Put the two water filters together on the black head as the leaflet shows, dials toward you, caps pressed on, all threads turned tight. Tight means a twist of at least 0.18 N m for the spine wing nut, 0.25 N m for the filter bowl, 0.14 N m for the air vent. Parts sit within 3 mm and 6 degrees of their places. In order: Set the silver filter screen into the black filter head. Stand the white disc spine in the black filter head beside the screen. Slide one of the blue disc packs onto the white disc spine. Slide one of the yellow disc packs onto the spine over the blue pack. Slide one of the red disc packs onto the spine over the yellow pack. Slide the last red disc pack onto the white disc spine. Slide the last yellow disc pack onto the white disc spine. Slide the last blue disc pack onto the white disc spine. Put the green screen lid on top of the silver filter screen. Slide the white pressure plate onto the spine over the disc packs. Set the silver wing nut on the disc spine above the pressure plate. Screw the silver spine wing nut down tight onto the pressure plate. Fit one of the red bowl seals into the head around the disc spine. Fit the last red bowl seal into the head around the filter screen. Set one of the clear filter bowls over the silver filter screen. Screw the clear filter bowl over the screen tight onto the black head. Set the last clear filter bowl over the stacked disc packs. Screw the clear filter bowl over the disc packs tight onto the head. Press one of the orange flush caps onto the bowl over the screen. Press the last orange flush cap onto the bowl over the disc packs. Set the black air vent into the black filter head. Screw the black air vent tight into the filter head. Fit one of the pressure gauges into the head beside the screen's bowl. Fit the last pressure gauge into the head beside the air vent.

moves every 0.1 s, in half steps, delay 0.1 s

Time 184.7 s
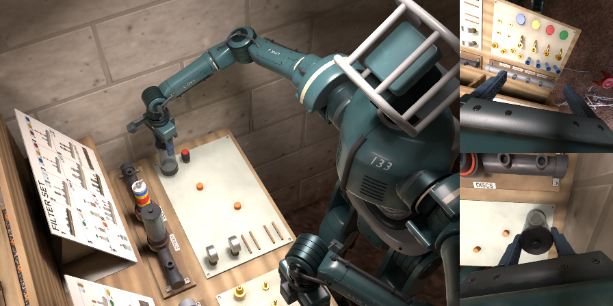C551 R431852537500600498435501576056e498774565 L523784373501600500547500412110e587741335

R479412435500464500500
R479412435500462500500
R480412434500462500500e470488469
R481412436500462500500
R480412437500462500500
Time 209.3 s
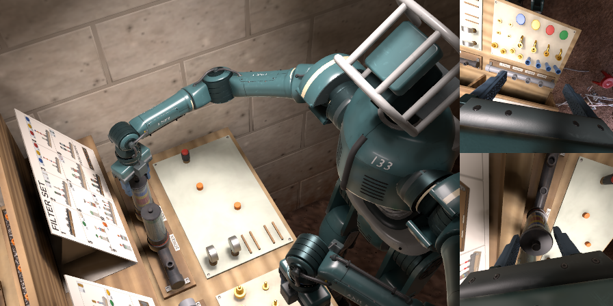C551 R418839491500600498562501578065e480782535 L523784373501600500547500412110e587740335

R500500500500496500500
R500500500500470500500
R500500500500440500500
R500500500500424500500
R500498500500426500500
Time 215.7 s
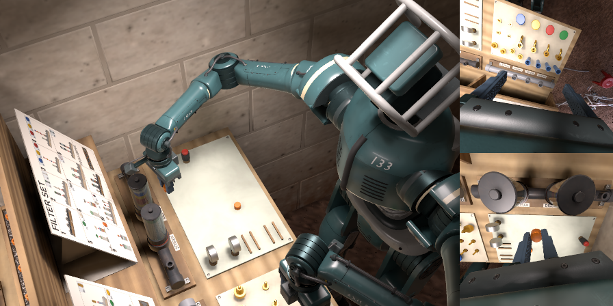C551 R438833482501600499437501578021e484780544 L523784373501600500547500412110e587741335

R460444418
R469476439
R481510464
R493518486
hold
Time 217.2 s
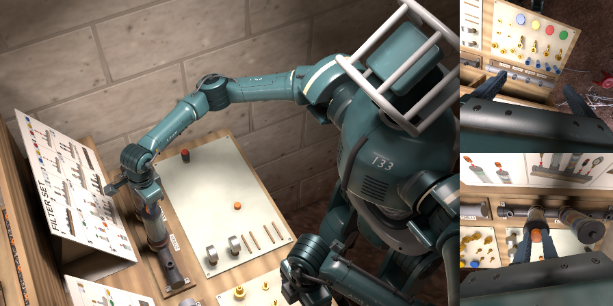C551 R430829464500600498437501577021e476780525 L524784373500600500547500412110e587741335

R499550506
hold
hold
R499522506
R499506506
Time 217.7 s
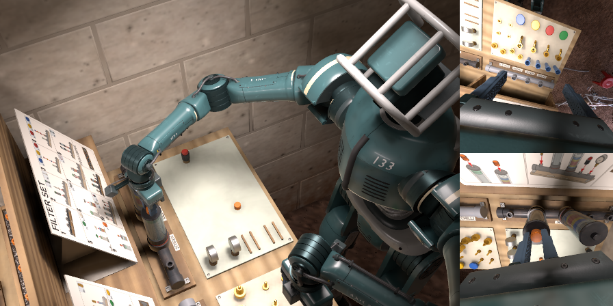C551 R430831464499600498437501577021e477780525 L524784373500600500547500412110e587741335

R498498504
R499492503
hold
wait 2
R498492504500500500513
hold
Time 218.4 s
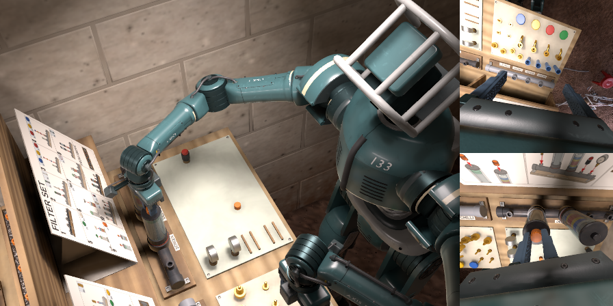C551 R430831464501600499437501577021e476780525 L523784372501600500547500412110e587741335

hold
hold
hold
hold
hold
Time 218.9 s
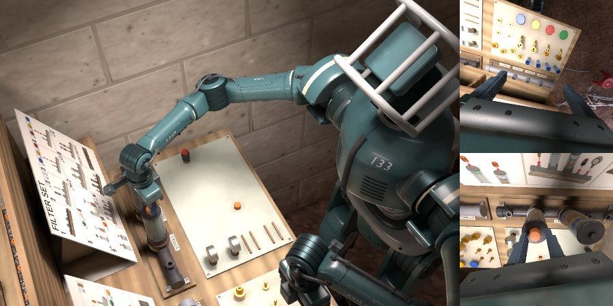C551 R430830465501600499437501577034e476780525 L523784373501600500547500412110e587741335

R504472502
R512452507
R536474522
R563522537
R574556547
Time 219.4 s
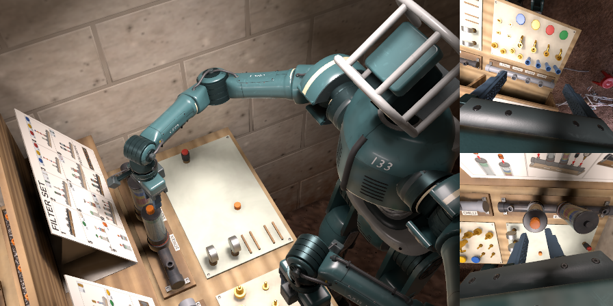C551 R435825467500600499437501577034e477778529 L523784372500600500547500412110e587741335

R576568546
R575572544
R573572545
R573570545
R575572544
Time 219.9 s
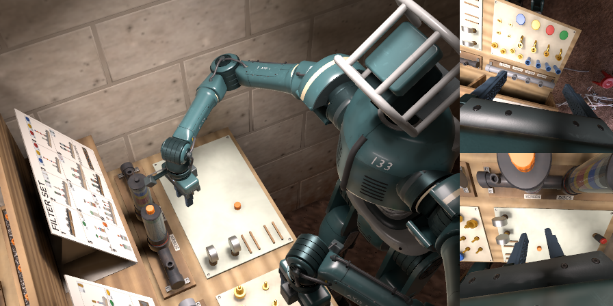C551 R454842479500600499437501577034e486782547 L523784372501600500547500412110e587741335

R572570544
R572570544
R572570544
R575572544
R573570545
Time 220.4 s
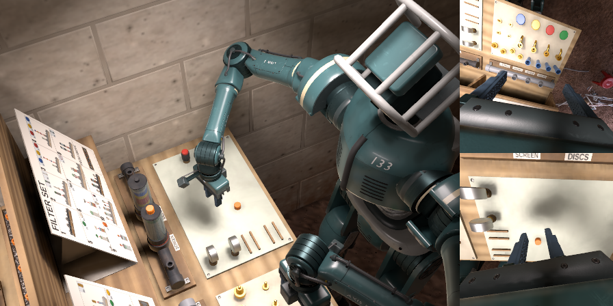C551 R473861491500600499437501578034e495783559 L523784373501600500547500412110e587741335

R569566543
R556554535
R542540523
R519520511
hold
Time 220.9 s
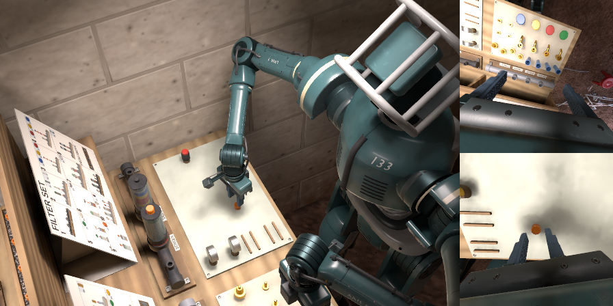C551 R487875500500600499437501578034e502783565 L523784373501600500547500412110e587741335

hold
R500518500
R500534500
R500540500
R499532498
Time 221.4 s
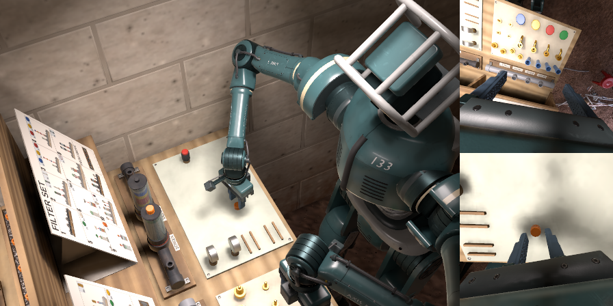C551 R488880500500600499437501578034e502785565 L523784373501600500547500412110e587741335

R500520500
hold
hold
R500500500500500500466
hold
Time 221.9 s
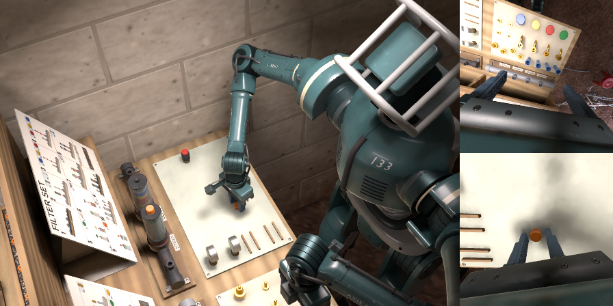C551 R488883500500600499437501578034e502788563 L523784373501600500547500412110e587741335

hold
hold
hold
hold
R500472500
R497442499
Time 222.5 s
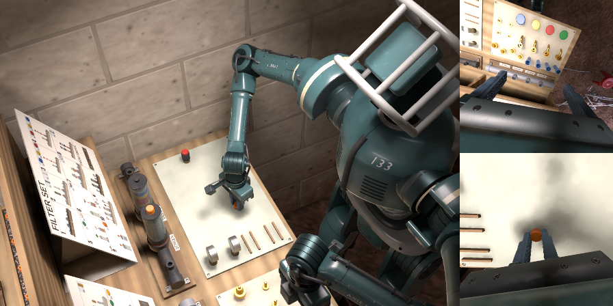C551 R488883500501600499437501578021e502788563 L523784373501600500547500412110e587741335

R487418499
R473408496
R451412494
R432422492
R420432491e481486486
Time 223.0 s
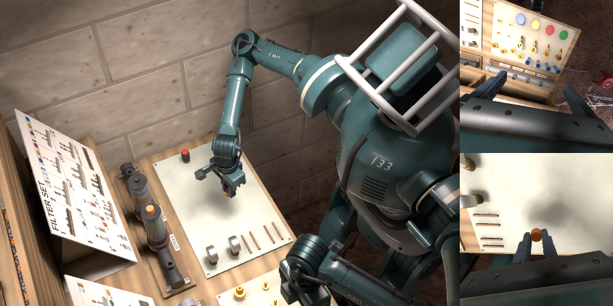C551 R480862499500600499437501578021e502779567 L523784373500600500547500412110e587741335

R411438489e475490480
R410444487
R409442489
R411442489
R409442489
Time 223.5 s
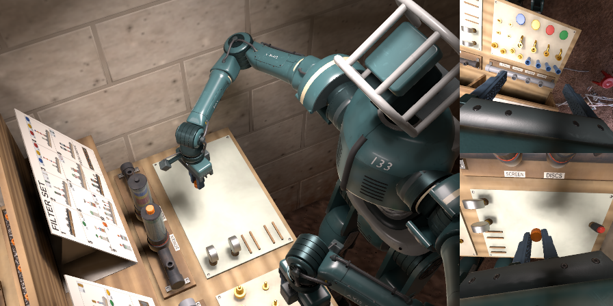C551 R457845496501600498437502578021e496777562 L523784373501600500547500412110e587741335

R410444487
R409442489
R411442489
R410442487
R409442489
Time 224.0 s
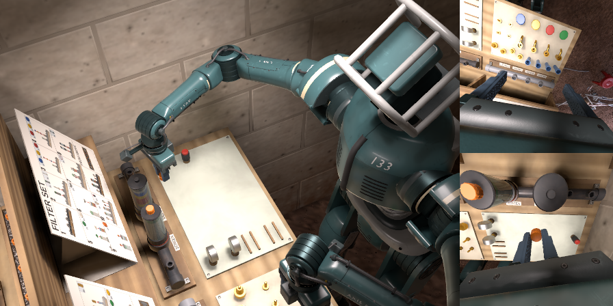C551 R434830493501600498437502577021e487778551 L523784373500600500547500412110e587741335

R414450490
R438480493
R465510497
R486518500
hold
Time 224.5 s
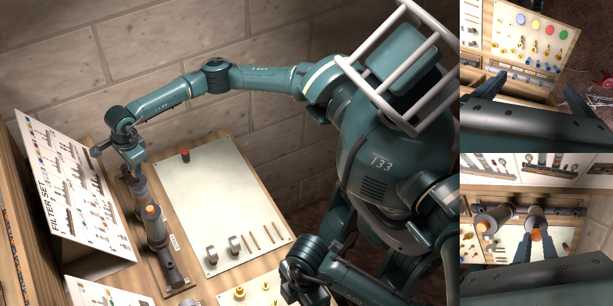C551 R418824491501600498437502577021e479775536 L523784373500600500547500412110e587741335

hold
hold
R500514500
R500526500
R501528502
R501524502
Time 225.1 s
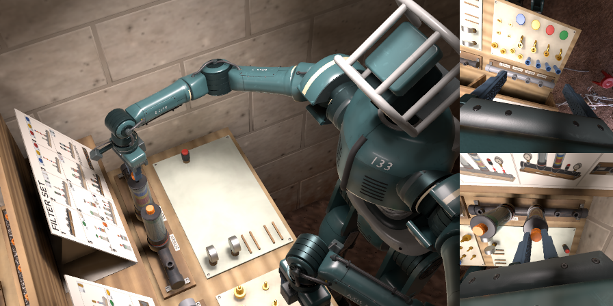C551 R418827491500600499437501577021e479777536 L523784373501600500547500412110e587741335

R499524503
R499530503
R499540503
R499546503
R499542503
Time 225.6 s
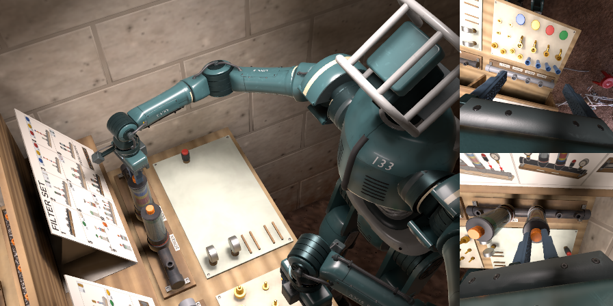C551 R418830490499600498437501577021e479778536 L524784372500600500547500412110e587741335

R501542504
hold
hold
R501524504
R501508504
R499498503
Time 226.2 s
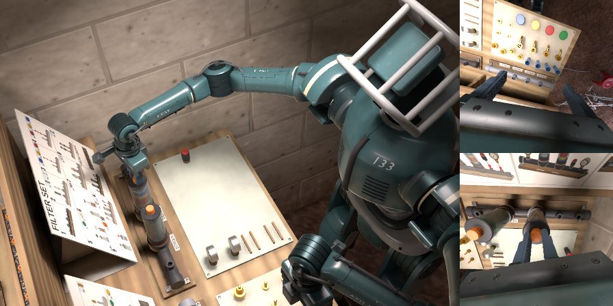C551 R418831490499600498437501577021e479778536 L524784372500600500547500412110e587741335

R499494503
R499492503
hold
hold
R499492503500500500513
hold
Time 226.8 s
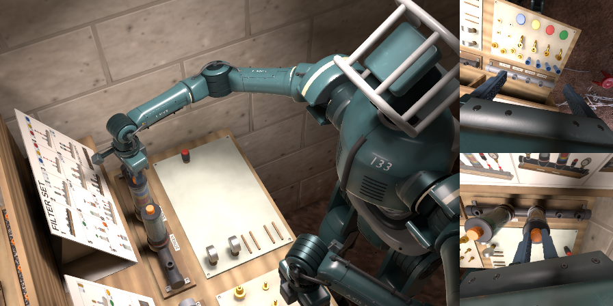C551 R418831490500600498437502577021e479778536 L523784372501600500547500412110e587741335

hold
hold
hold
hold
R500474500500500500508
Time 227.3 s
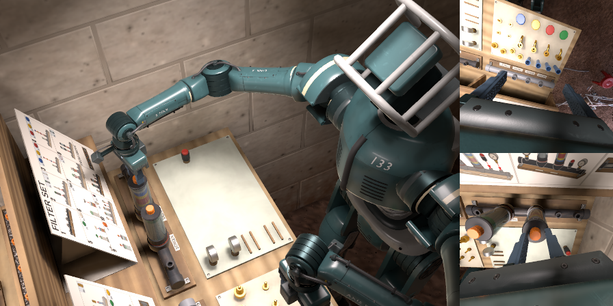C551 R418830491500600498437502577034e479778536 L523784373501600500547500412110e587741335

R502454503
R512464526500504500500
R525498553500510500500
R532530570500512500500
R534552573500512500500
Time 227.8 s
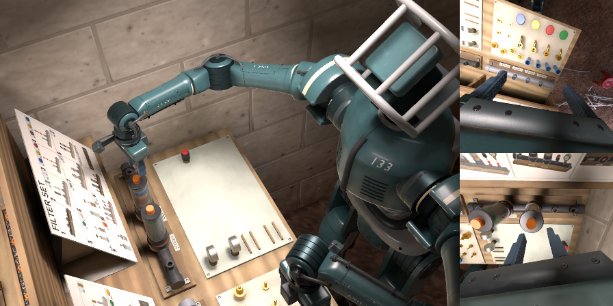C551 R420824496500600498439501579042e481775542 L523784372501600500547500412110e587741335

R537562574502512499500
R538562576500514500500
R536562577500514500500
R536562577500514500500
R535562575499514498500
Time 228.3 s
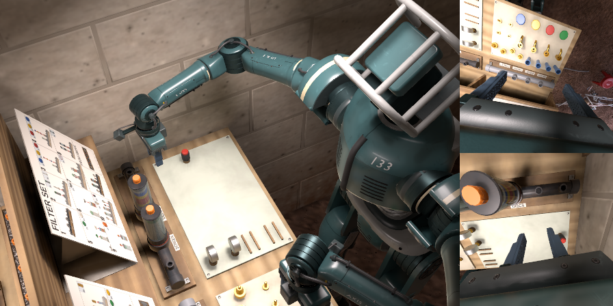C551 R429839516500600499449501586042e492776558 L523784373501600500547500412110e587741335

R536562577500512500500
R536562577500512500500
R535562575500512500500
R535562575500514500500
R535558571500514500500
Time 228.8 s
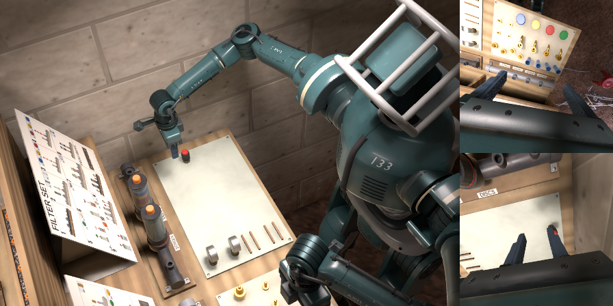C551 R439855535500600498459501591042e502773568 L523784373500600500547500412110e587741335

R527546559500510500500
R519532543500506500500
R509518521
R504506507502502499500
R500500500
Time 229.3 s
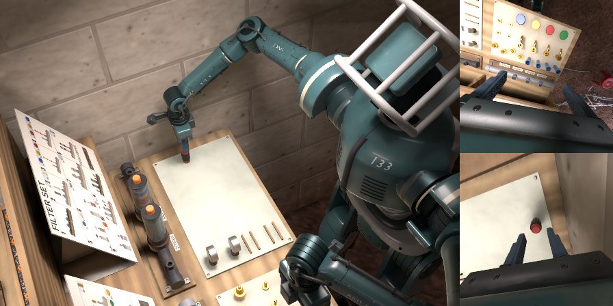C551 R445866549500600498467501594042e506771572 L523784373500600500547500412110e587741335

hold
R499502498
R499518498
R499534498
R500542500
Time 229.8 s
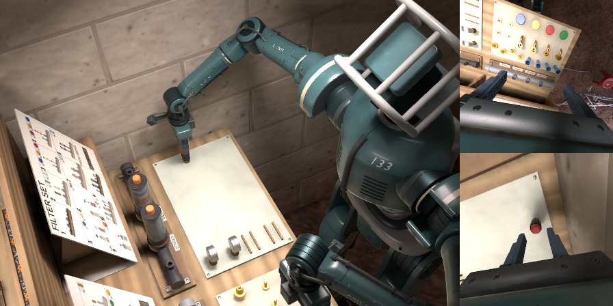C551 R445867549500600499467501595042e505772571 L523784373500600500547500412110e587741335

R501542502
R502538499
R500532500
R500518500
R500506500
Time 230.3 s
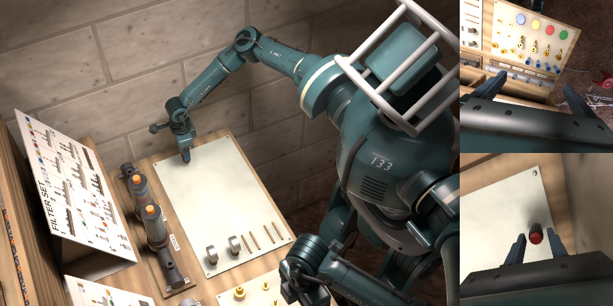C551 R445877548500600499467501595042e503778568 L523784373500600500547500412110e587741335

hold
R500500500500500500482
hold
hold
hold
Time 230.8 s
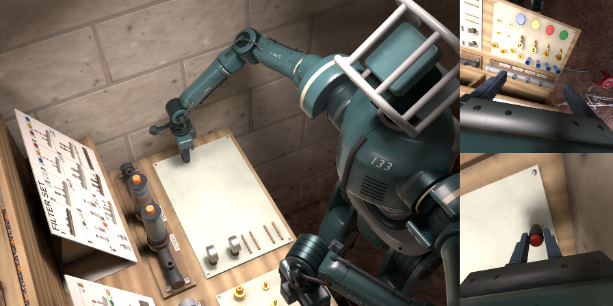C551 R445878548500600499467501595028e503778568 L523784373501600500547500412110e587741335

hold
hold
R499470498500500500496
R493442493500504500500
R471434471498516501500
R453444447500530500500
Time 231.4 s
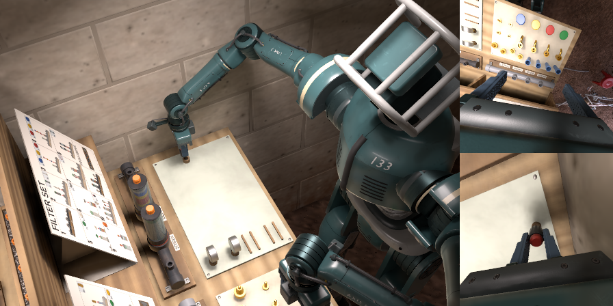C551 R444871547500600499470501595027e504775570 L523784373500600500547500412110e587741335

R440448434500538500500
R436450432500540500500
R436450432500540500500e456516452
R439450433500540500500
R439450433500538500500
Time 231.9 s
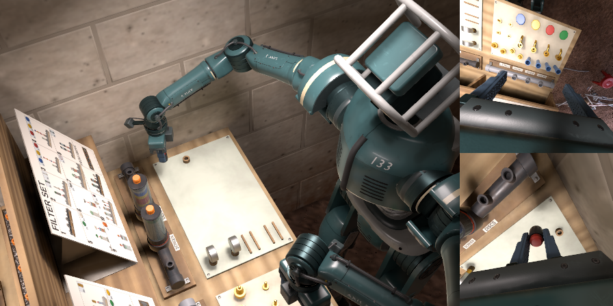C551 R428857530500600499503501600027e496779561 L523784373500600500547500412110e587741335

R439450433500538500500
R437450434500540500500
R440458434500538500500
R450496447500530500500
R465538461500522500500
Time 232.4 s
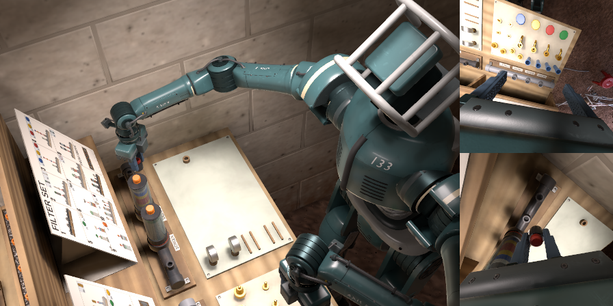C551 R413845513501600498536502593027e483781543 L523784373501600500547500412110e587741335

R482560481
R494556494501504502500
R498534501
hold
hold
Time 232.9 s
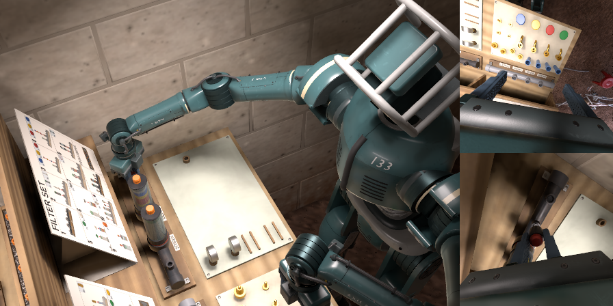C551 R409856509500600499544501590027e480785532 L523784373501600500547500412110e587741335

hold
R501512502
R503524501
R502528499
R500522500
R500518500
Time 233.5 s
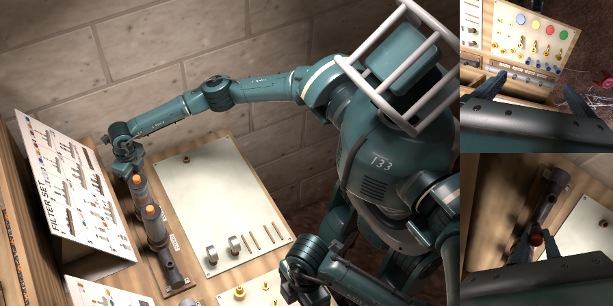C551 R410860509500600499543501590027e480787530 L523784373501600500547500412110e587741335

R500516500
hold
hold
hold
R498510504
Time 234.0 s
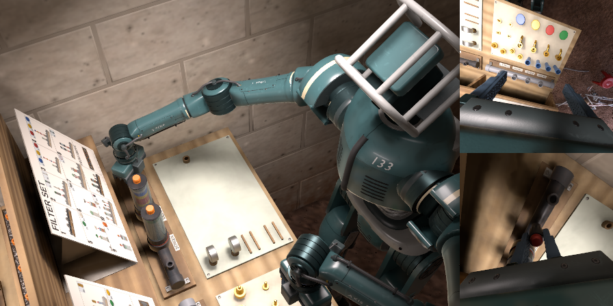C551 R410862509500600498543501590027e480787528 L524784372500600500547500412110e587741335

hold
R497510502
R497510499
R498502501
R500502500
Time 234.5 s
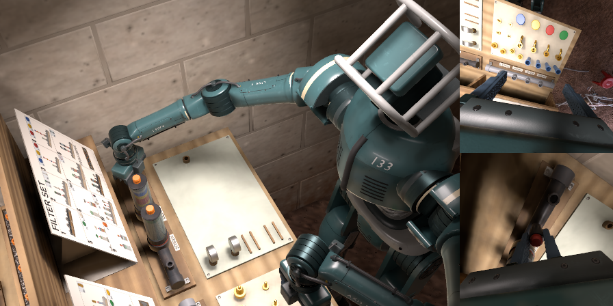C551 R410863509501600499543501590027e480788528 L523784372500600500547500412110e587741335

R501502502
R502502503
R502502506
hold
R501502504
R499502503
hold
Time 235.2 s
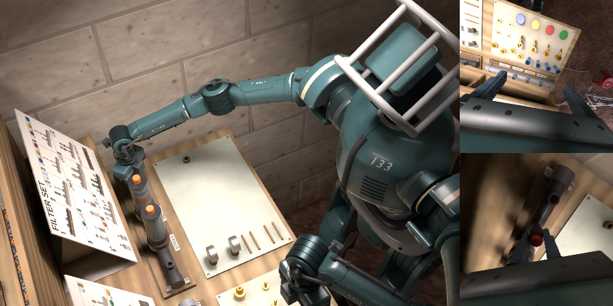C551 R410863509501600499543501590027e480788528 L523784372501600500547500412110e587741335

hold
R499504503502540499500
R499504503502582499500
R501504504501604502500
R501504504503604501500
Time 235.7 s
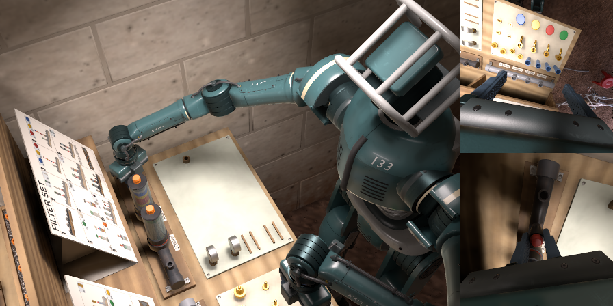C551 R410863509501600498572501569027e480788528 L523784372500600500547500412110e587741335

R501502504502604499500
R499502503502604499500
R499502503502604499500
R501502504502598499500
R501502504502566499500
